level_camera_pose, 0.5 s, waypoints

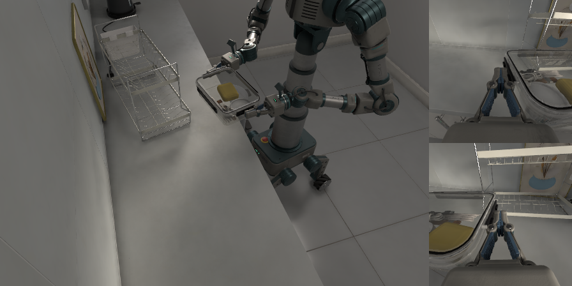R -19 837 1135, -80 8 -60, -60 0 80, 0. L 127 838 882, -92 6 -38, -38 -1 93, 0. Base. Camera 1778, 0 75 66, 100 0 0
R495709534420508440440500580000 L532710471408506462462499593000 B500500500

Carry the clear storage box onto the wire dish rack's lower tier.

R496709533420507440440499580000 L531709472407506464464500593000 B499481500
